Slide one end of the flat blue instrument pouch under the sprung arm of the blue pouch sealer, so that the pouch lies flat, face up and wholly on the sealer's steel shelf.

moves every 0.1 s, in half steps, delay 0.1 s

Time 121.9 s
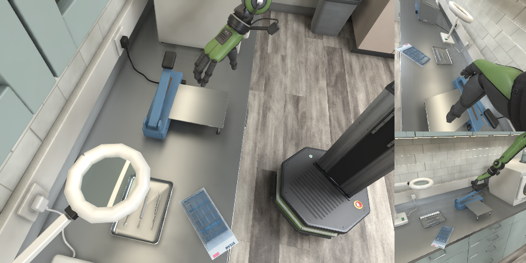C558 R520647392500600500417500444096t515488623i521606624m504606625r487607622e581545432

hold
R506494508500498504500
R515486520496494511500
R526478534494490520500
R535474544491488528500
R536474543490488531500
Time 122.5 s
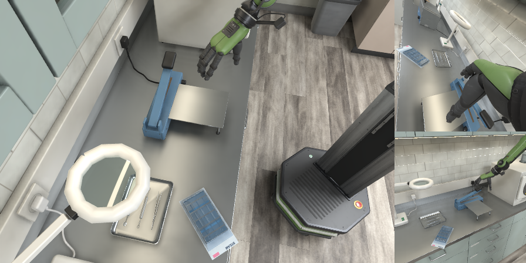C558 R524643397487599495421487440096t515488623i521606624m504606625r487607622e586546449

R533478536490490533500
R529482526491492534500
R526486515491494534500
R523490507491496534500
R517494499493498534500
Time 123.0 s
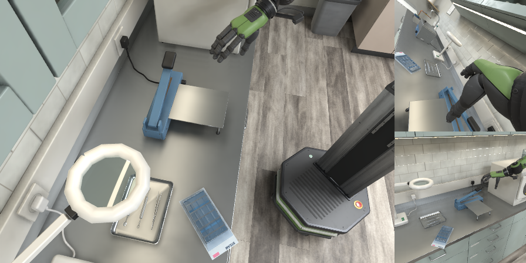C558 R530638403458589485434458437096t515488623i521606624m504606625r487607622e601570481

R513496490495502533500
R507498482498504531500
R504500470500506530500
R500500461501506528500
R494502452504508524500
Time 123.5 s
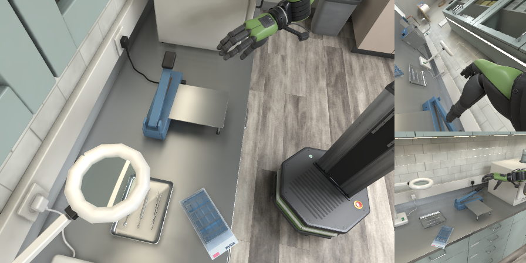C558 R531636397432572486447439441096t515488623i521606624m504606625r487607622e615614483

R489500446507508521500
R486498434510508517500
R482496425513506514500
R478494416515504509500
R475490408519500505500
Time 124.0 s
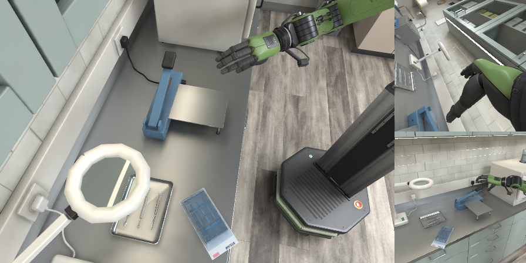C558 R526635378423564497451439438096t515488623i521606624m504606625r487607622e619648449

R472488401522498501500
R471486399523492498500
R472486397527488497500
R473484398528486494500
R475482398528484494500
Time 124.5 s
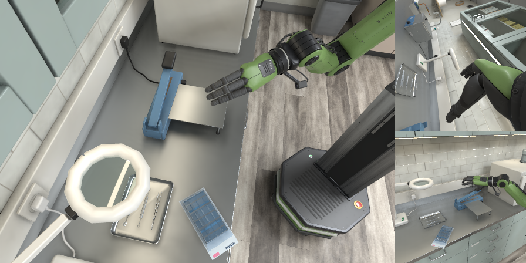C558 R519632355425565505455455423096t515488623i521606624m504606625r487607622e613650409

R477480399527480492500
R479478398527478492500
R480476400527478492500
R481476403525476493500
R485476406525476493500
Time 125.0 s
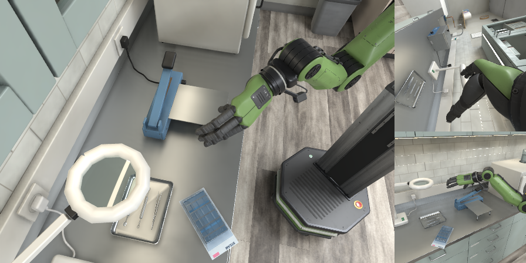C558 R512625326428569508471481406096t515488623i521606624m504606625r487607622e604634384

R488476409525476493500
R493474414525476493500
R496474417526476495500
R501474419526474495500
R506478430523478497500
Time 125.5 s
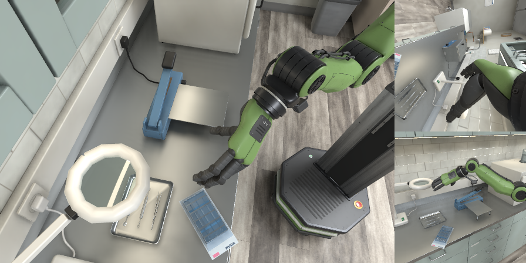C558 R511619305429570509493506400096t515488623i521606624m504606625r487607622e597609368

R507482447517482499500
R506490469509490500500
R503494488503496501500
hold
hold
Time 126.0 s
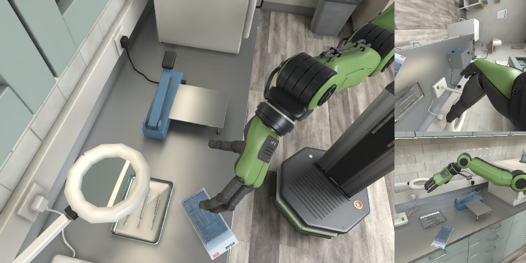C558 R511617299429569509499512401096t515488623i521606624m504606625r487607622e596598364

R502502499
hold
hold
R501500497
hold
hold
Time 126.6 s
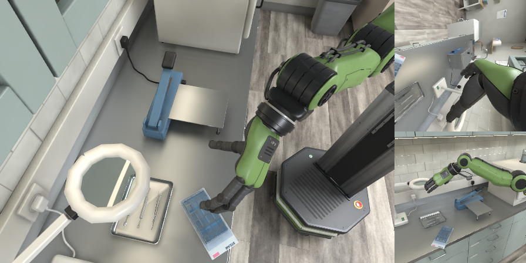C558 R512617299429570509499512401096t515488623i521606624m504606625r487607622e596599364

hold
R500502500
R500508500e500506500
R501518502e497516499
R500526500e500526500
R500532500e499534498
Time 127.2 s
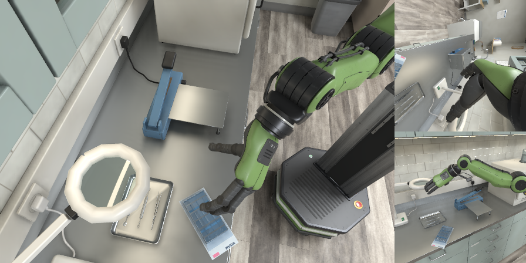C558 R512621299429570509499512401096t515488623i521606624m504606625r487607622e596602364

R500538500e500538500
R500544500e500540500
R500544500e500540500
R500544500e500540500
R500540500e500538500
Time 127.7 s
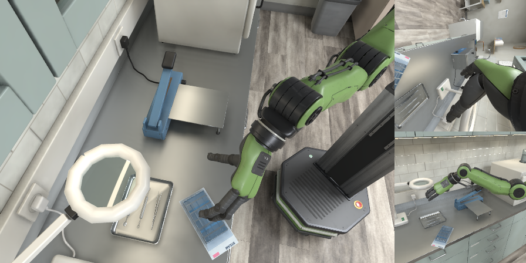C558 R512632299429570509499512401096t515488623i521606624m504606625r487607622e596612364

R502536499e500536500
R502534499e500534500
R502532499e500532500
R500530500e499530498
R500532500e499532498
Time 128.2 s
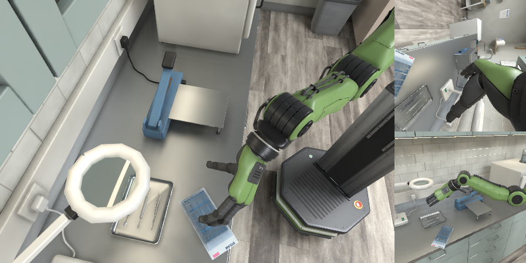C558 R512641299429570509499512401096t515488623i521606624m504606625r487607622e596621364

R500532500e499532498
R500534500e500534500
R500532500e500534500
R500536500e500536500
R500534500e500534500
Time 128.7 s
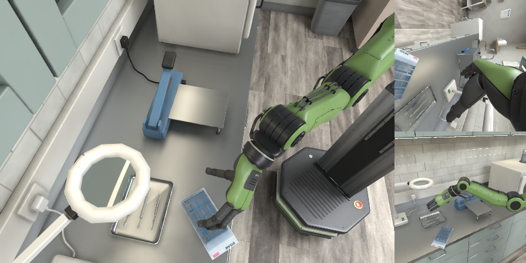C558 R512650299429569509499512401096t515488623i521606624m504606625r487607622e596630364

R500532500e500532500
R500530500e500532500
R502534499e500536500
R502538499e500538500
R500536500e500536500
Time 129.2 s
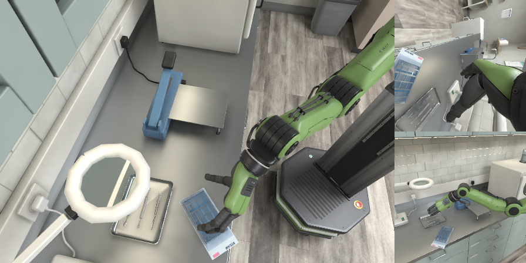C558 R512659299429570509499512401096t515488623i521606624m504606625r487607622e596640364

R500536500e500536500
R500536500e500536500
R502536499e500536500
R500536500e500534500
R500532500e500532500
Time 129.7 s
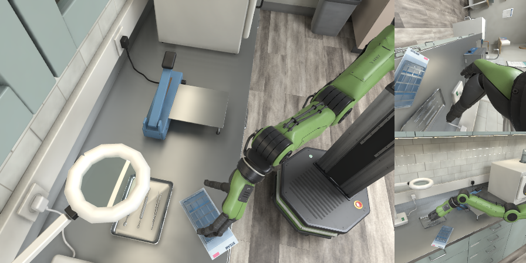C558 R512669299429570509499512401096t515488623i521606624m504606625r487607622e596649364

R500534500e500534500
R500534500e499536498
R500538500e500538500
R500536500e500536500
R502536499e500536500
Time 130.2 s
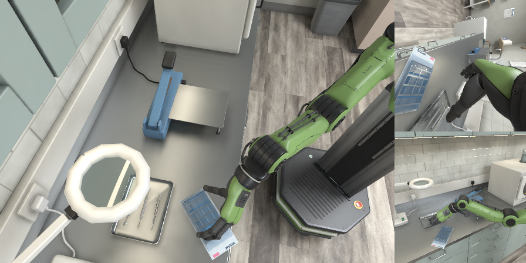C558 R511679299429570509499512401096t515488623i521606624m504606625r487607622e596659364

R502536499e500536500
R502534499e500534500
R500530500e500532500
R500532500e500534500
R500536500e500536500
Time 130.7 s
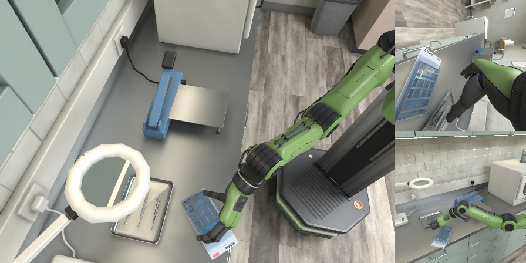C558 R512688299429570509499512401096t515488623i521606624m504606625r487607622e596668364

R500536500e500536500
R500532500e499534498
R500526500e497530499
R500518500e497522499
hold
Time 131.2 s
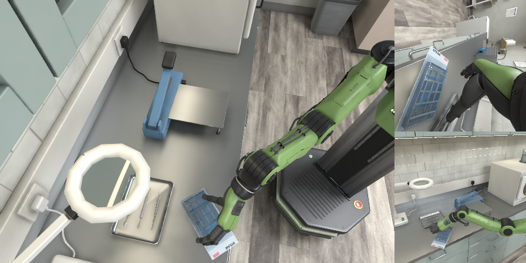C558 R512695299429570509499512401096t515488623i521606624m504606625r487607622e596676364

hold
hold
hold
R500506500
R496516500
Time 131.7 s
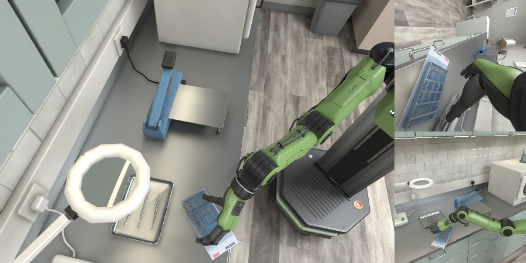C558 R511695299429570509499512401096t515488623i521606624m504606625r487607622e596676364

R491528500502502499500
R483544501
R480554500500504500500
R487550501
R496534502
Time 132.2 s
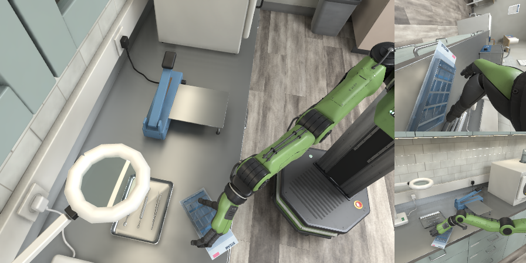C558 R508706299429570511497512401096t515488623i521606624m504606625r487607622e595675365

R502524499
R503518501
R508510503
R515504509500498500500
R526504510501496502500
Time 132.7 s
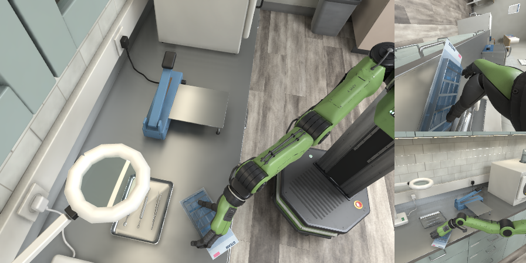C558 R509709300429570510498512401096t515488623i520606624m504606625r487607622e596681365

R534502513501494502500
R546502519502494504500
R553502527502492504500
R554504533500494504500i502500500
R552504538500496504500
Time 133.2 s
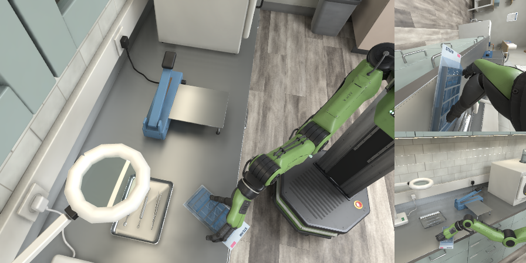C558 R521709305426567506503512401096t515488623i520606624m504606625r487607622e605700368

R549506542496498506500
R545506543493502505500
R543508547491504504500i501499501
R539508548491506504500
R534508553491506504500i501498501
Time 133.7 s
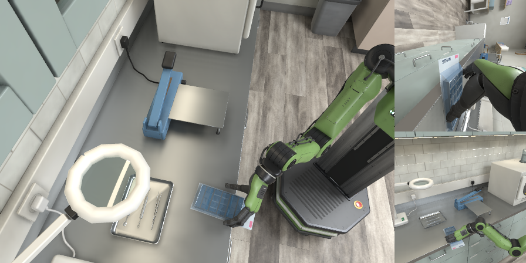C558 R533710316423564502501505400096t515488623i521606624m504606625r487607622e616716374

R531508554493508503500
R523506547495506502500
R513504534495506504500
R496502511496504502500
R480500494498504501500
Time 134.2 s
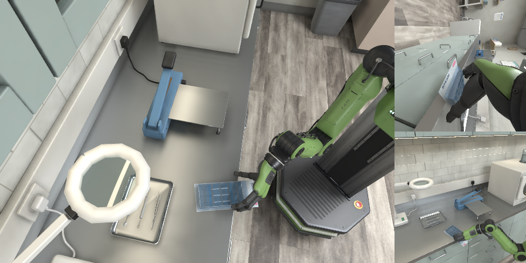C558 R538712326422562503496499400096t515488623i522605624m504606625r487607622e622724381

R460498485496506500500i499500500
R448502486494508501500
R451500493495508502500
R463502501496506502500
R477502503498504501500
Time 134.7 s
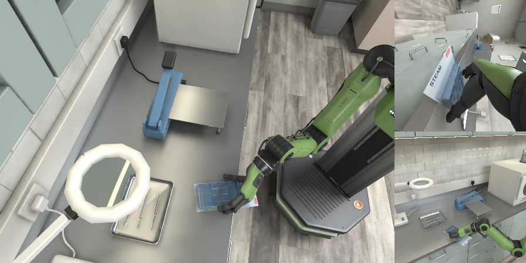C558 R527712324421562505490495401096t515488623i521605624m504606625r487607622e615719381

R486500504498504501500
R493498503
hold
hold
hold
R507502495501496506500t500508501i500492501m500492500r500492500
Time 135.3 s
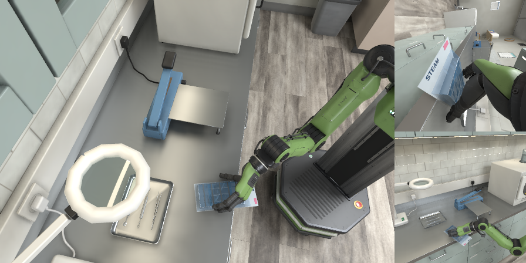C558 R525712324421561506488494401096t515488623i521605624m504606625r487607622e614719381

R513502490500494511500t500511501i500488501m500488500r500488500
R512502493t500513501i500487500m500488500r500488500
R505500498501498502500t500513500i500489500m500488500r500488500
Rt500498500i500501500m500488500r500488500
Rm500488500r500488500
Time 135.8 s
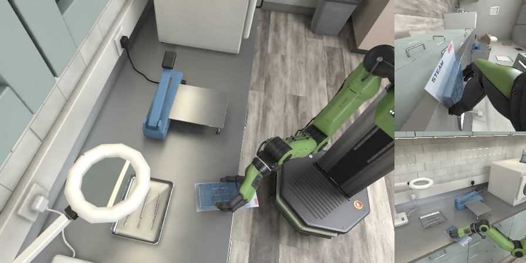C558 R527712323418558504491494401077t515500624i521593625m504590625r488589622e617721381

Rt500507501i500496501m500501500r500497500
Rt500515501i500492501m500501500
Rt501521500i500489500m500500499r500503500
Ri500490500m501495499
Rt500514500m501494499
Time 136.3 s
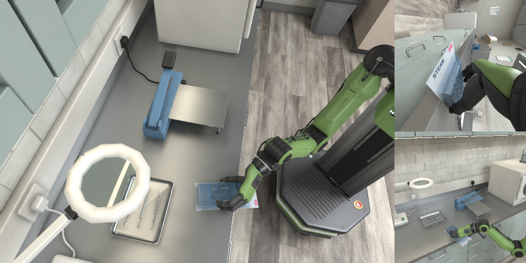C558 R527712323418558504491494401070t515505624i521590625m504589625r488586622e617721381

hold
Ri499490500
Rm500495500
Rt500514500i500489500m500493500r500498500
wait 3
R499494498
R499484498
R500472500
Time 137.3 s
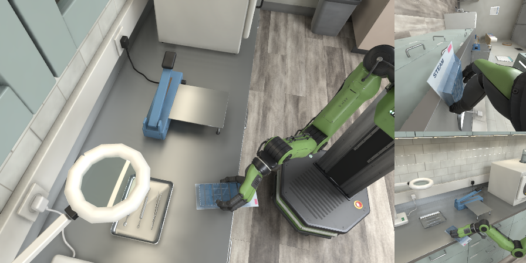C558 R527710323419558504491494401067t515505625i521589625m504587625r488584622e616720381

R501460502
R500450500
R500446500
R500466500
hold
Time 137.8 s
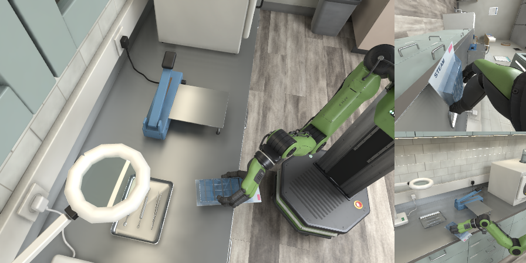C558 R527700323418558503492494401067t515505625i521588625m504587625r488584622e612716378

R500498500501500502500
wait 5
R500498500
hold
hold
R506492524500504500500
R508484549498508501500
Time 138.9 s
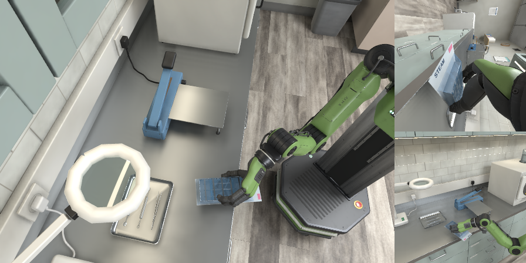C558 R527700323418557503492494401067t515505625i521588625m504587625r488584622e612716379

R513478575498512501500
R517478593498516501500
R519476603499518503500
R520478605499520503500
R520480605499520503500
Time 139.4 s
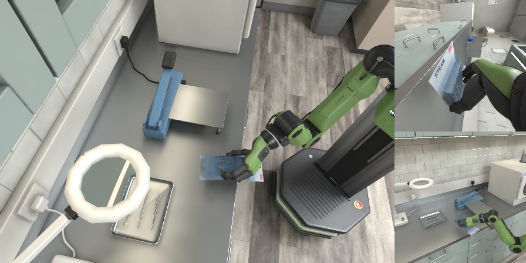C558 R531694345418556513479492403067t515505625i522588625m504587625r488584622e610722392

R520484605500522504500
R520488605500522504500
R521492607500524504500
R523496606498524505500
R523500606499524507500
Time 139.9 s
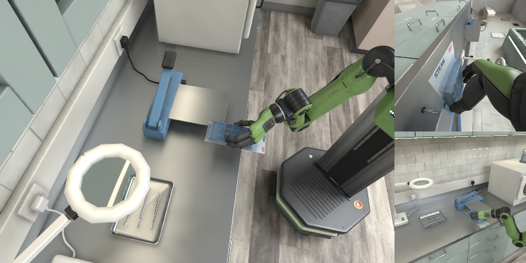C558 R537691373420553528461490409067t515505625i522588625m504587625r488584622e608725416

R523506606498522510500
R522506604499520512500
R519506597499516512500
R515506588500512511500
R505506572500506511500
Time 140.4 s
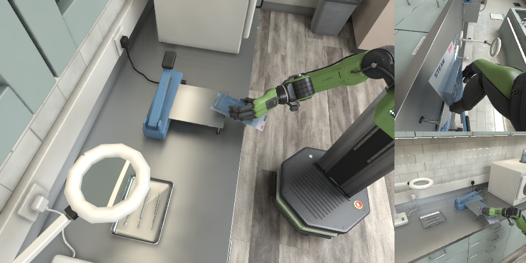C558 R542693402421545542446483417067t515505625i522588625m504587625r488584622e611715459

R496502556501502508500
R485500541502496505500
R475498527503492503500
R465494511504488500500e471304548
R459492496503484497500
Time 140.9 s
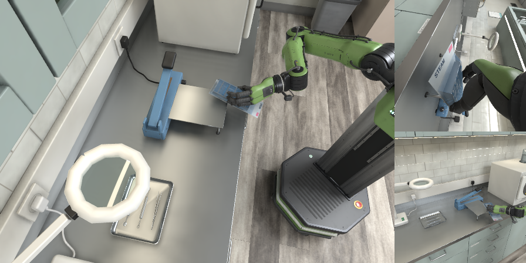C558 R538692412418541540450482415067t515505625i522588625m504587625r488584622e608672485

R456490484502482495500
R449486479501482493500
R431476472500478491500
R416464467499474487500
R412448469498474486500
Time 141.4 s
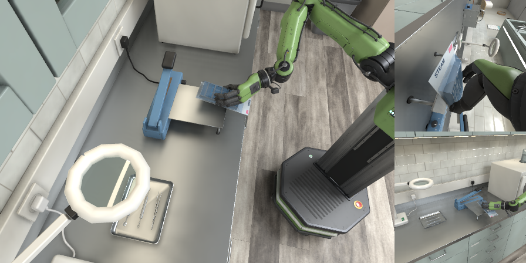C558 R521688405415546523467487406067t515505625i522588625m504587625r488584622e599632475

R420436476499478487500
R437436486500484489500
R454442494499490492500
R469454498499494494500
R480468500500496496500
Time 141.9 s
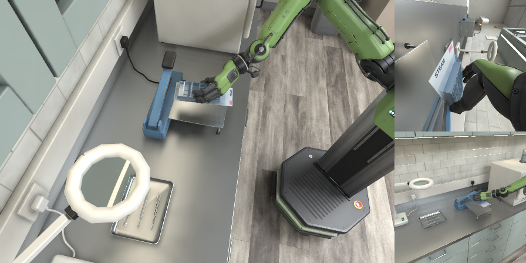C558 R506675401417554512479488403067t515505625i522588625m504587625r488584622e598615463

R491482500
hold
R500498500499500503500
hold
hold
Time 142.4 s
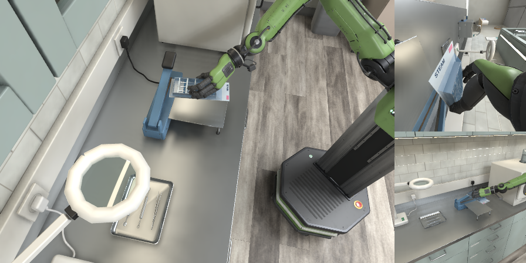C558 R504672401417555511480488403067t515505625i522588625m504587625r488584622e598615462

hold
hold
R502504499
R500518500e500518500
R500534500e500536500
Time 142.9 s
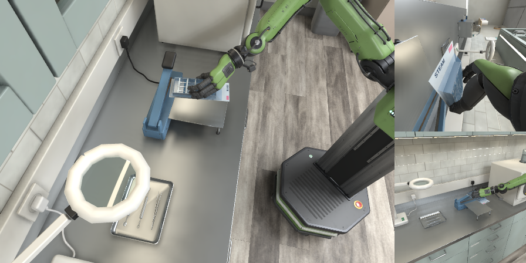C558 R504673401417555511480489403067t515505625i522588625m504587625r488584622e598616462

R499548498e499546498
R499554498e497546497
R501554497e497548499
R499550498e499546498
R499546498e500546500
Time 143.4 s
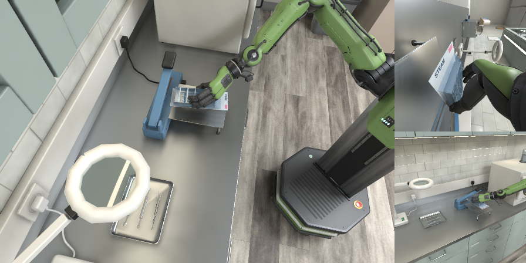C558 R504687401417555511479489403067t515505625i522588625m504587625r488584622e598628462

R499536498e503544501
R499520498e503530501
hold
hold
hold
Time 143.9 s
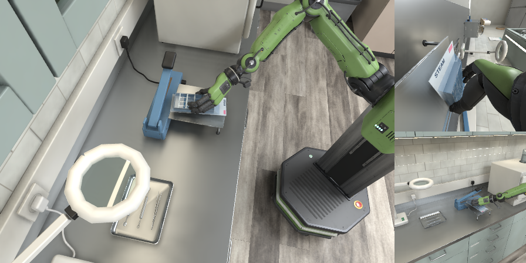C558 R504692401417555511480488403067t515505625i522588625m504587625r488584622e598635462

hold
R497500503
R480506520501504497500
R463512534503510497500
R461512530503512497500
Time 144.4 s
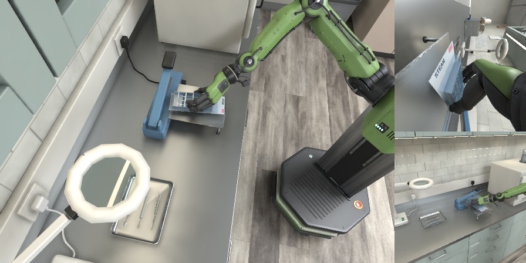C558 R500693405418556514477489403067t515505625i522588625m504587625r488584622e597636461

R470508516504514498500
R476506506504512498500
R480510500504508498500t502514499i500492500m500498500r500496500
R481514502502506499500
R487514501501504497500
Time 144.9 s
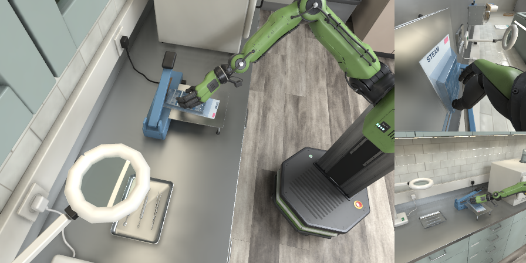C558 R493694408421556523467492406051t513516624i520583626m504581625r488581622e593633453

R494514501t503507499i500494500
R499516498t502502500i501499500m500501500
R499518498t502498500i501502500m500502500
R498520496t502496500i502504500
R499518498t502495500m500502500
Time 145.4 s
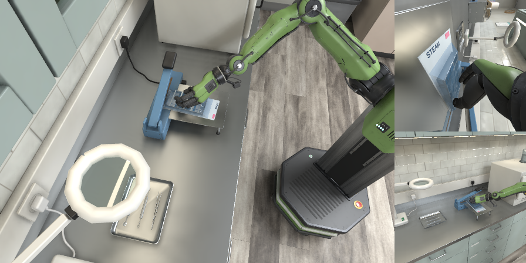C558 R493695408421556524466492406049t512518624i519581625m504583625r488580622e593634452

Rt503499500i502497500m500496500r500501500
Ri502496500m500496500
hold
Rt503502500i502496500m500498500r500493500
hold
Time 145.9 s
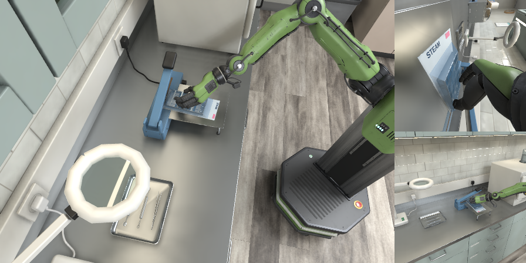C558 R493695408421556524466492406049t512516624i518580625m504579625r488580622e593634452

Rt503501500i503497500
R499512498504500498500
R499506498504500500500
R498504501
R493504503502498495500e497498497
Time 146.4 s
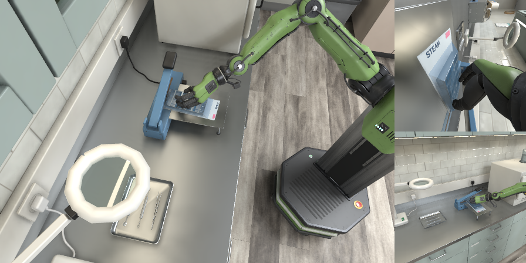C558 R493694408420555524466493406049t513516624i520580625m504579625r488574622e593633452

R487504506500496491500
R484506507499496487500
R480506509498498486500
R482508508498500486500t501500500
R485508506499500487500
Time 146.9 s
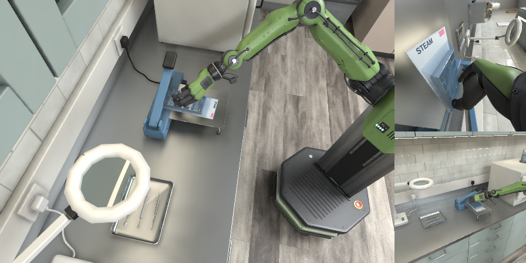C558 R489694410426563522468494406047t515516624i520579625m504579625r488574622e592633450

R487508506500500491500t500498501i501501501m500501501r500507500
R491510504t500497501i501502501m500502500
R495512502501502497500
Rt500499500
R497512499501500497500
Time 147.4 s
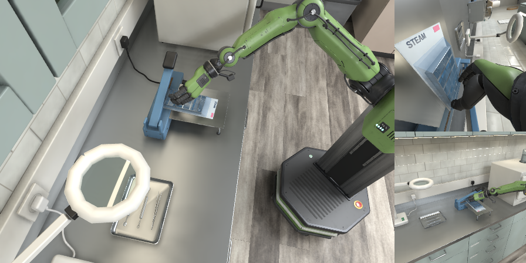C558 R488694410427565522467494406052t515513624i520580625m504580625r488581622e591634448

Ri502501500
hold
Rt500498500i503503500m500501500r500502500
R496506502t500490500i503512500m500510500r500510500
R498498501499498498500t500482500i504523499m500518500r500517500
R499494498500498500500t500477498i504532495m500524500r500521500
R505492496501496502500i503525494
R510492493502496505500i499507499r500509499
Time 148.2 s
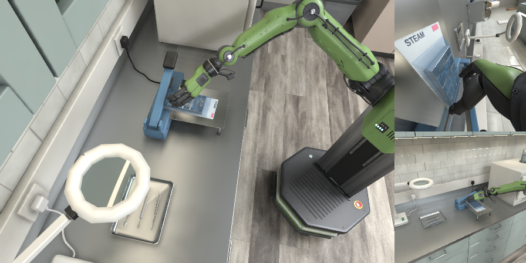C558 R488693410427565521468494405095t515494624i524607623m504601626r487600622e592633449

R516496491502496505500i497496503r500504500
R517498490501496508500r500503500
R517500488501496508500i498495502
R517502490503496507500
R517502490503498507500
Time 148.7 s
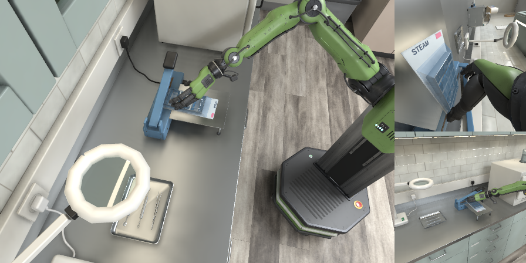C558 R492692407422560519472494404096t515488623i521607624m504606625r487607622e594633452

R515504494501498506500
R512506497500500504500
R509510496502502504500
R505514498501504502500
R504516498501504502500
